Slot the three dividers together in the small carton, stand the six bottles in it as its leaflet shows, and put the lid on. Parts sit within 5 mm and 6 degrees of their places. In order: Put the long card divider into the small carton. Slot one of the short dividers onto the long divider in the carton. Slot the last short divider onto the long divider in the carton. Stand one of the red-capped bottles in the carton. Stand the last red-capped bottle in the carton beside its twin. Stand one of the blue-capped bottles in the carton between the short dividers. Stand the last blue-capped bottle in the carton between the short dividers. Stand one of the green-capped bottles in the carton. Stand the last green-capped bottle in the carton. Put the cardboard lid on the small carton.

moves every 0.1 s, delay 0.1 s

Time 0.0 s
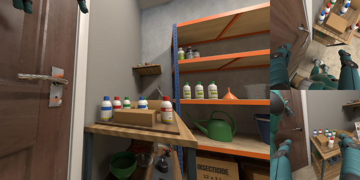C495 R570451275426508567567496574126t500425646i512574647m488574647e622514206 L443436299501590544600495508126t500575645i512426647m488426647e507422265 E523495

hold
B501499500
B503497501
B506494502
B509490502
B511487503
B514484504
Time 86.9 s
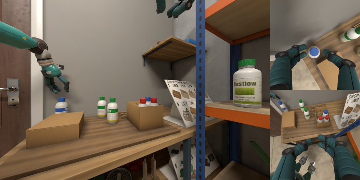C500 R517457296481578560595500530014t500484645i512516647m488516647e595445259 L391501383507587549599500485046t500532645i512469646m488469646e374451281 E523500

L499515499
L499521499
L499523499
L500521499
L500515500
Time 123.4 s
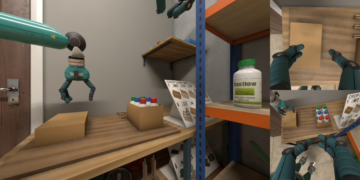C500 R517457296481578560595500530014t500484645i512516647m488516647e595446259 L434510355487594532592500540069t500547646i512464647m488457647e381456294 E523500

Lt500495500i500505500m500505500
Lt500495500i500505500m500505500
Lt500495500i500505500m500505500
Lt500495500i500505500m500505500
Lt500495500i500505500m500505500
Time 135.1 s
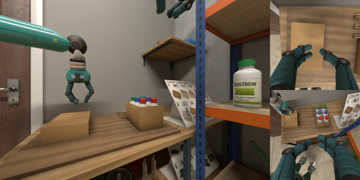C500 R517457296481578560595500530014t500484645i512516647m488516647e595446259 L435512357487594532592500539018t500520646i512484647m488486646e382458295 E523500

Lt500494500i500505500m500505500
Lt500494500i500505500m500505500
Lt500494500i500505500m500505500
Lt500494500i500505500
Lt500506500i500493500m500490500
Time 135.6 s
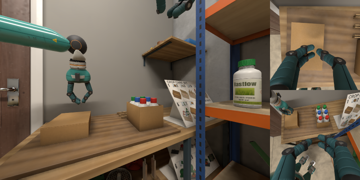C500 R517457296481578560595500530014t500484645i512516647m488516647e595446259 L435512357487594532592500539002t500511646i512491647m488493647e382458295 E523500

Lt500512500i500485500m500482500
Lt500518500i500478500m500477500
Lt500528500i500475500m500474500
Lt500525501i500471500m500471500
Lt500528500i500474501m500475501
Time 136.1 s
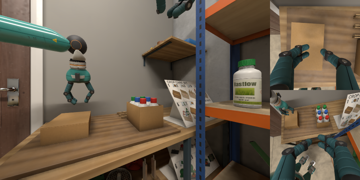C500 R517457296481578560595500530014t500484645i512516647m488516647e595446259 L435512357487594532592500539038t500528646i512473647m488473647e382458295 E523500

Lt500530499i500469499m500474499
Lt500531498i500471498m500471498
Lt500530493i500470493m500468493
Lt500526489i500477491m500471489
Lt500526482i500474486m500473486
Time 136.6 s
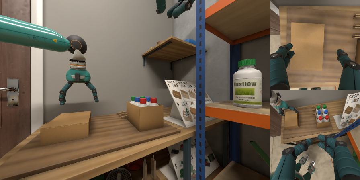C500 R517457296481578560595500530014t500484645i512516647m488516647e595446259 L435512357487594532592500539120t500570646i512432647m488434647e382458295 E523500

Lt500520485i500477486m500478487
Lt500510491m500486490
Lt500505495m500494495
Lt500497502i500503501m500503501
L497503499498500499500t500490508i500513507m500512507
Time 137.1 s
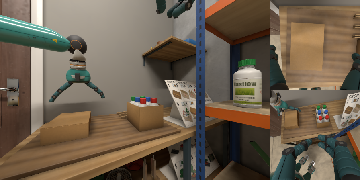C500 R517457296481578560595500530014t500484645i512516647m488516647e595446259 L435512357487594532592500539126t500600627i512398629m488399629e382458295 E523500

L494506499496500498500t500497502i500501501m500501501
L488510499494500497500t500498502i500501500m500502501
L485514498492500497500t500496503i500503501m500504502
L484518497491500497500t500496503i500503501m500504502
L486521498492500496500t500496503i500504502m500504502
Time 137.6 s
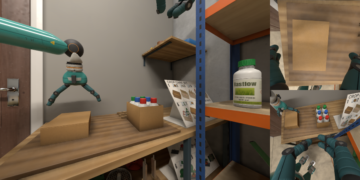C500 R517457296481578560595500530014t500484645i512516647m488516647e595446259 L431516356490597523592500539126t500595632i512405634m488405634e380457293 E523500

L491523499495500497500t500500501i500501500m500501500
L495525499497500499500t500496503i500504503m500504503
L499524499t500499500i500501500m500502501
L500520500t500495503i500505503m500506504
L500514500t500501500i500501501m500500501
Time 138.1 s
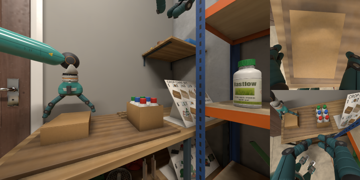C500 R517457296481578560595500530014t500484645i512516647m488516647e595446259 L427529355494599514592500539126t500590636i512410636m488410636e379459293 E523500

L500508500m500499500
Lt500502499
hold
L500500500
hold
Lt500495504i500505504m500506504
Lt500494504i500506504m500507504
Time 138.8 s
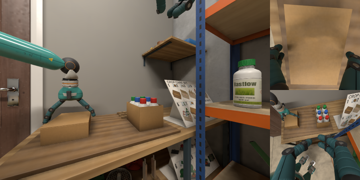C500 R517457296481578560595500530014t500484645i512516647m488516647e595446259 L426533355494599514592500539126t500590636i512411637m488410637e379460294 E523500

Lt500494504i500506504m500506504
Lt500494504i500506504m500505504
Li500505503m500504503
Lt500495503i500506503m500506503
Lt500501499i500506503m500507504
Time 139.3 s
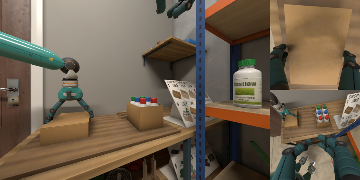C500 R517457296481578560595500530014t500484645i512516647m488516647e595446259 L426533355494599515592500539126t500583641i512418642m488418643e379460294 E523500

Lm500506503
Lt500499500i500499499m500501500
Lt500493504i500501500m500502501
Lt500487506i500506502m500505502
Lt500484507i500509504m500510504
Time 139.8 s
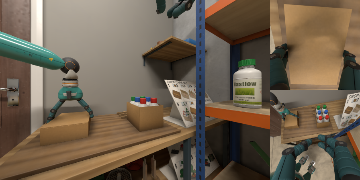C500 R517457296481578560595500530014t500484645i512516647m488516647e595446259 L427533355494599515592500539126t500581642i512423644m488422644e380460294 E523500

Lt500486505
L499499500t500486505i500510504m500512504
L499497500
L500494500
L500492500
L500493500
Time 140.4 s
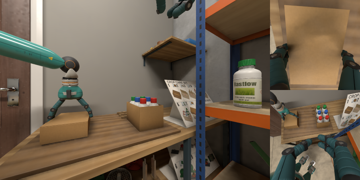C500 R517457296481578560595500530014t500484645i512516647m488516647e595446259 L426531355494599515592500539126t500579643i512424645m488423645e379460293 E523500

L500495500
L500497500
hold
hold
hold
L500496500
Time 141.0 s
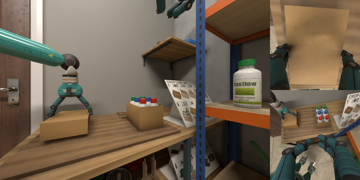C500 R517457296481578560595500530014t500484645i512516647m488516647e595446259 L426529355494599514592500539126t500579643i512424645m488423645e379459293 E523500

L501491500
L503483501
L506475502
L514469504
L523467507500501499500
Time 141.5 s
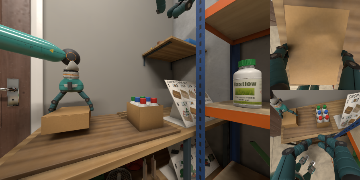C500 R517457296481578560595500530014t500484645i512516647m488516647e595446259 L428522355494599515592500539126t500579643i512424645m488423645e380458293 E523500

L532468509
L536469510
L539470511500501500500e529504528
L539471511500501499500
L540472512
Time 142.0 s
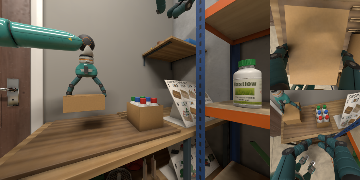C500 R517457296481578560595500530014t500484645i512516647m488516647e595445259 L444505360495599515593499538126t500579643i512424645m488423645e390461305 E523500

L541475512
L543481512500501499500
L545488513e540493519
L546495514e541492516
L548498514501501500500e543494514
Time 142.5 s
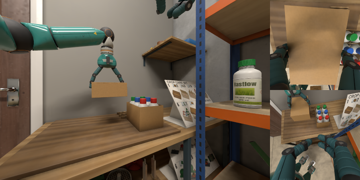C500 R517458296481578560595500530014t500484645i512516647m488516647e595446259 L467494366497599514593498537126t500579643i512424645m488423645e411460318 E523500

L549501514501501499500e545499513
L549501514501501499500
L548501514
L547500513501501499500
L542501511
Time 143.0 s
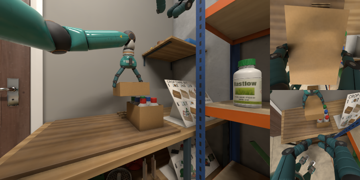C500 R517457296481578560595500530014t500484645i512516647m488516647e595445259 L491493373498599515593497535126t500579643i512424645m488423645e437458324 E523500

L535502510
L525502507
L515502505
L506501502
hold
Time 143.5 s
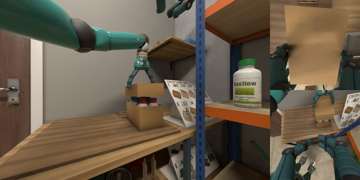C500 R517457296481578560595500530014t500484645i512516647m488516647e595445259 L509494378499599515594496535126t500579643i512424645m488423645e456457323 E523500

hold
hold
L500502501
L500504501501499501500
L500508500501499502500
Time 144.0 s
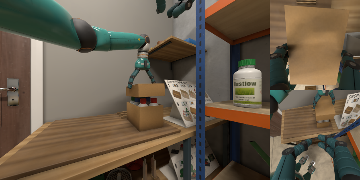C500 R517457296481578560595500530014t500484645i512516647m488516647e595445259 L510494378499599516594496535126t500579643i512424645m488423645e456458323 E523500

L500511499501499503500
L500514500
L500515500
L500512500
L500508500
